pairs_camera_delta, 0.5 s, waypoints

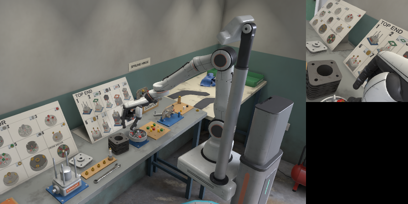R -144 141 1522, -24 95 21, -97 -24 -1, 10, tips 21 44 177, 22 89 179, 9 62 105, -13 56 92, -30 54 83. Base. Camera 875, 5 -90 -43

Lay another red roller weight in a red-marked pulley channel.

position x=-1 y=+17 z=-2 rotation rx=-0.5 ry=+0.0 rz=+0.0 grip=-1 thumb thumb_x=+0 thumb_y=+0 thumb_z=+0 index index_x=+0 index_y=-1 index_z=+0 middle middle_x=+0 middle_y=+0 middle_z=+0 ring ring_x=-1 ring_y=+1 ring_z=+2 little little_x=+0 little_y=+1 little_z=+1 | base forward=+0 left=+0 turn_left=+0.0
